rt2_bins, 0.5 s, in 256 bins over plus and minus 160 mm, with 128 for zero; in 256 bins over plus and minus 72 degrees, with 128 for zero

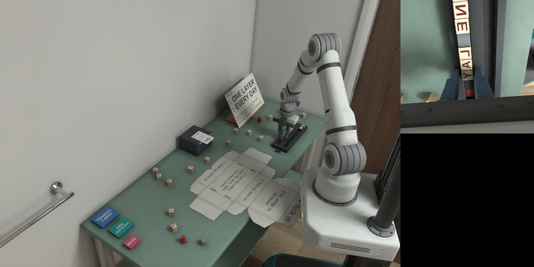R 246 -439 36, 0 1 -100, -91 42 0, 25. Base. Camera 365 1089 1123, 15 -79 -59, -98 -19 1

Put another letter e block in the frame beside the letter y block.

0 135 127 145 128 128 125 184 128 128 128
